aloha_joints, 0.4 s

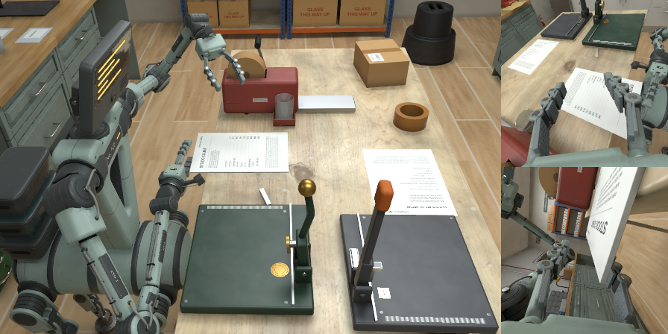R joints 31 35 -73 141 23 -21 108, 282 169 8, 12 99 0, 0 0 -100, 54. L joints 10 72 38 123 -57 82 -16, 415 267 205, 46 -73 -50, -85 -53 0, 70. Torso joints 280. Camera 581 -1051 903, -7 79 -61, 100 5 -4
[0.170, 1.265, 0.655, 2.145, -0.995, 1.431, -0.279, 0.60, 0.541, 0.605, -1.282, 2.455, 0.400, -0.366, 1.884, 0.47, 0.280]

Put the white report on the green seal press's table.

[0.169, 1.265, 0.655, 2.145, -0.995, 1.431, -0.279, 0.60, 0.419, 0.561, -1.177, 2.444, 0.297, -0.442, 1.899, 0.23, 0.280]
